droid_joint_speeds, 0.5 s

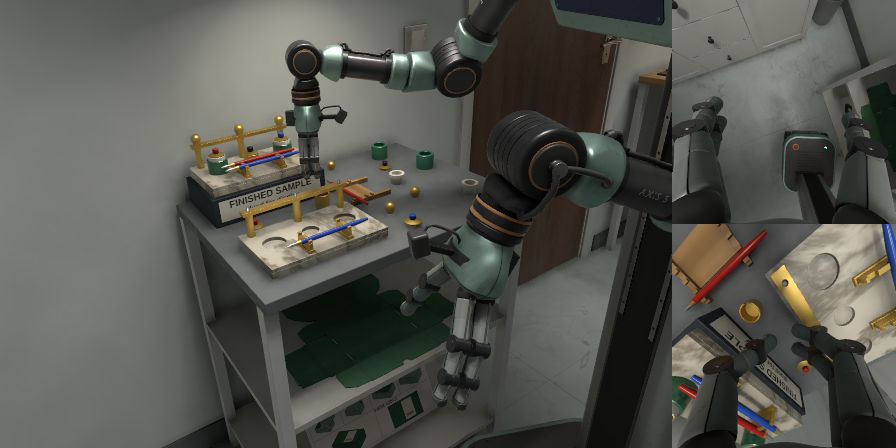R joints 14 26 88 27 -102 -81, 486 -394 115, 1 2 -100, 17 98 2, 15, tips 0 -16 145, 12 16 146, -12 16 146. L joints -13 2 125 1 -87 91, 431 240 142, 42 0 -91, 0 -100 0, 126, tips 0 75 145, 12 -74 147, -12 -74 147. Torso joints 882. Base. Camera 584 670 534, -12 -88 -46, -98 16 -6

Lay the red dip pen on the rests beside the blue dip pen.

[-0.39, 0.37, 0.04, 0.34, 0.35, 1.31, 0.85, 0.000, -0.004, 0.002, 0.000, 0.003, 0.002, 0.000, 0.003, 0.002, 0.00, 0.00, 0.00, 0.00, 0.00, 0.00, 0.00, 0.000, 0.000, 0.000, 0.000, 0.000, 0.000, 0.000, 0.000, 0.000, 0.000, 0.000, 0.000, 0.000]
